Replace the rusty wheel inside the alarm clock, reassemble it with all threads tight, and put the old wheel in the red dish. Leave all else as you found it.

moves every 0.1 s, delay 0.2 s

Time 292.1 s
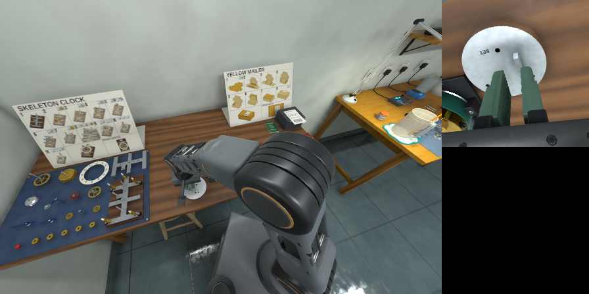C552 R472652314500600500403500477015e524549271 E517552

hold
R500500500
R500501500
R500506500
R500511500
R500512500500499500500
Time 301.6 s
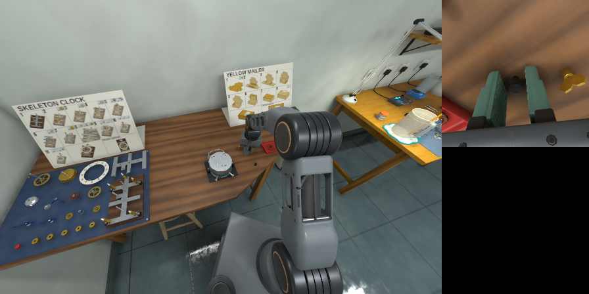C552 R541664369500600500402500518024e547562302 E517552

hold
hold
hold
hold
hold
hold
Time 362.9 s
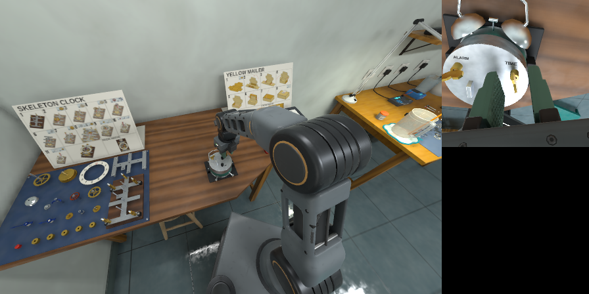C552 R511644349500600500580500560029e538549282 E517552

R500500500501438500500
R500500500501438500500
R500500500500437500500
R500500500500437500500
R500500500500437500500
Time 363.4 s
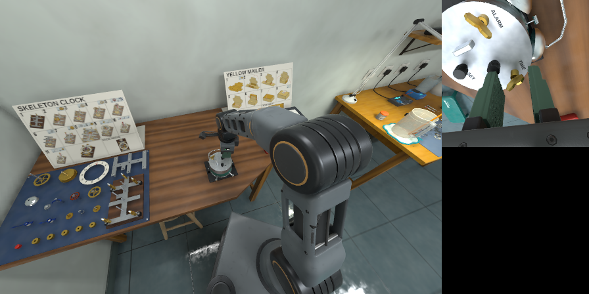C552 R511644349500600500487500599029e538549282 E517552

R500499500500437499500
R500500500500437499500
R500500500500438500500
R501500500500438500500
R501500500501437500500
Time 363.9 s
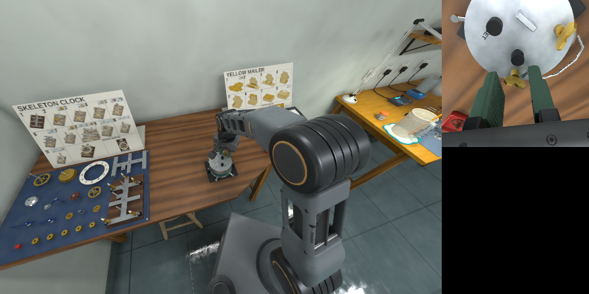C552 R511644349500600500405500530029e538549282 E517552

R500500500501437500500
R500500500500438500500
R500500500500438499500
R500500500500437499500
R500499500500437500500
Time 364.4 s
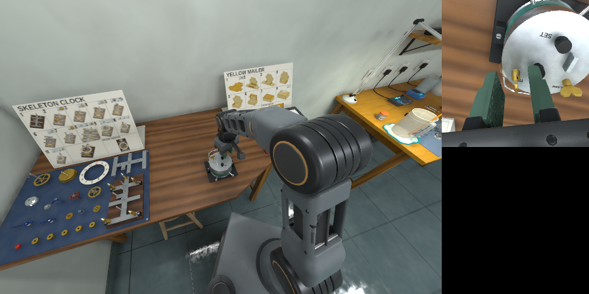C552 R511644349500600500431500427029e538549282 E517552

R500500500500437500500
R500500500501437500500
R500500500501437500500
R500499500500438500500
R500500500500438499500
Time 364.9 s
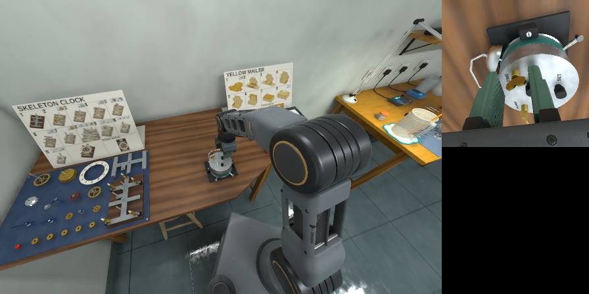C552 R511644349500600500537500407029e538549282 E517552

R500500500500437499500
R500500500500437500500
R500500500500442500500
R500500500501463500500
R500500500500485500500
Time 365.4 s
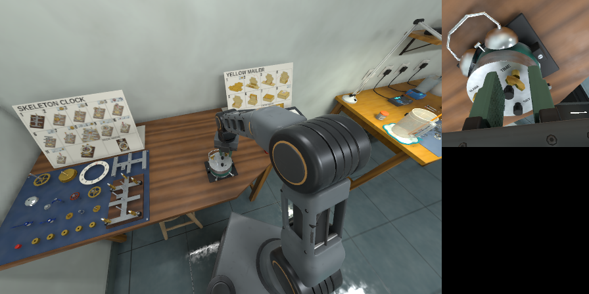C552 R511644349500600500600500492029e538549282 E517552

hold
R501500500500500500500
hold
hold
R500500500500500500471
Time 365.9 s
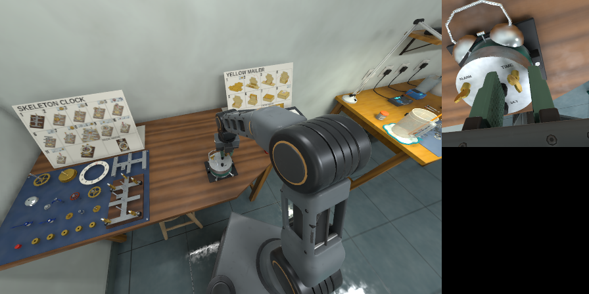C552 R511644349500600500599500515029e538549282 E517552

hold
hold
hold
hold
hold
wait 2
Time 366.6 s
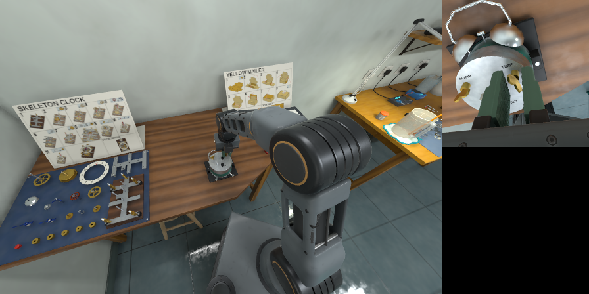C552 R511644349500600500599500515013e538549282 E517552

hold
hold
R501500500500504500500
R501500500500525500500
R501500500500548500500
R500500500500561500500
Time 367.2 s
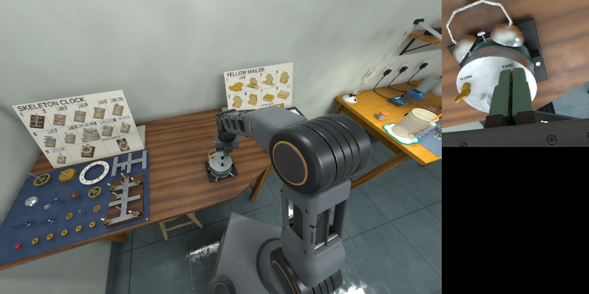C552 R511644349500600500599500513001e538549282 E517552

R500500500500563501500
R500500500500563501500
R500500500499563501500
R500500500499562501500
R500500500499562501500
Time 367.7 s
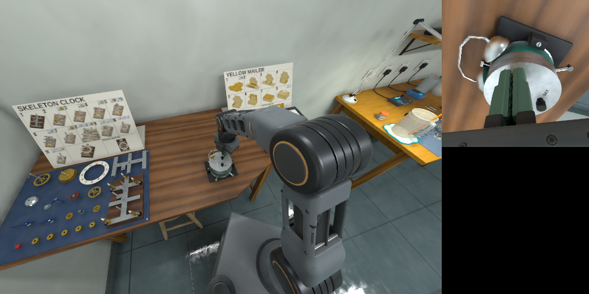C552 R511644349500600501565501424001e538549282 E517552

R500500500499563501500
R500500500499563501500
R500500501500563501500
R500499501500563501500
R500499501500563501500
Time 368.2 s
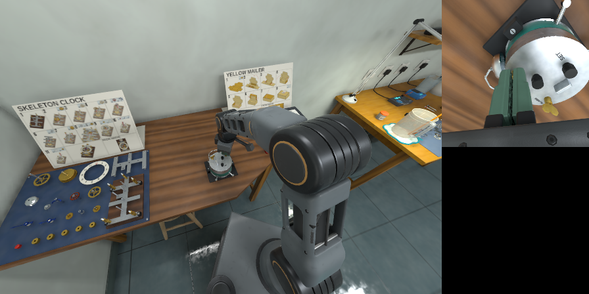C552 R511644349500600500459500409001e538549282 E517552

R500499501500562501500
R500499501500562500500
R500499501500563500500
R500499501500563500500
R501499501500563501500
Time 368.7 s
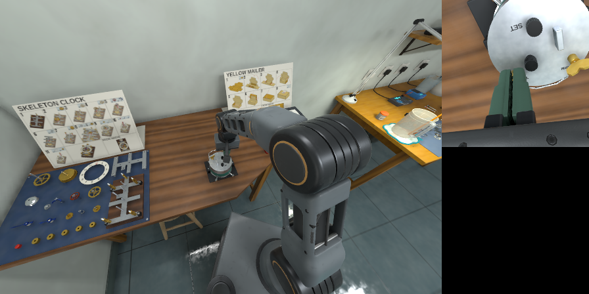C552 R511644349500600500400500497001e538549282 E517552

R501499501500563501500
R501499501500563500500
R501499501500562500500
R501499501500562500500
R501499501500563501500
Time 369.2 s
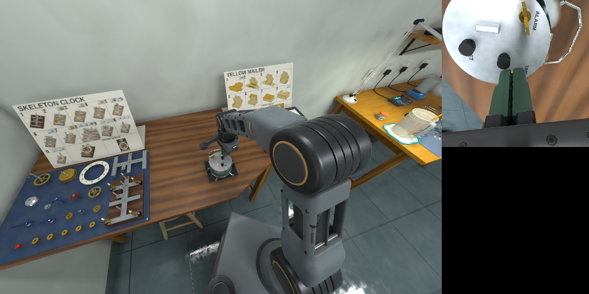C552 R511644349500600500445500584001e538549282 E517552

R501499500500563501500
R501499500500563500500
R501499500500558500528
R501499500500537500500
R501499500500515500500
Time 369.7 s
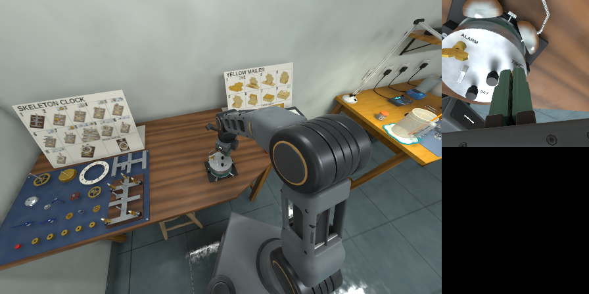C552 R511644349500600500551500586001e538549282 E517552

hold
hold
hold
R500500500500496500500
R500500500500475500500
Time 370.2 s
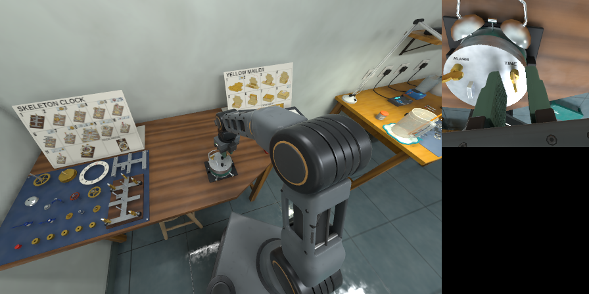C552 R511644349500600500584500555025e538549282 E517552

R500500500500452500500
R500500500500440500500
R500500500500438500500
R500500500501437500500
R500500500501437500500
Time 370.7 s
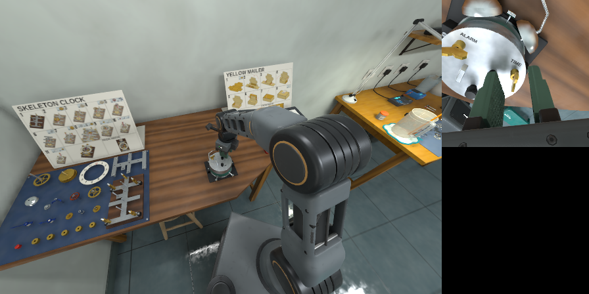C552 R511644349500600500541500591029e538549282 E517552

R500500500500437500500
R500500500500437499500
R500500500500437500500
R500500500500438500500
R501500500500438500500
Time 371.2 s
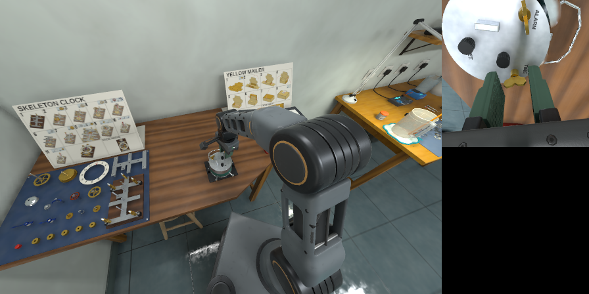C552 R511644349500600500435500576029e538549282 E517552

R501500500501441500471
R500499500500462500500
R500499500500485500500
hold
hold
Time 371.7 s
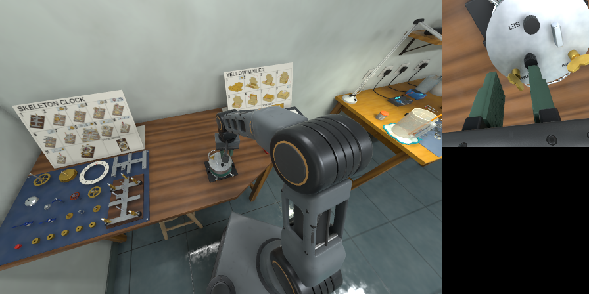C552 R511644349500600500401500488029e538549282 E517552

hold
hold
hold
hold
hold
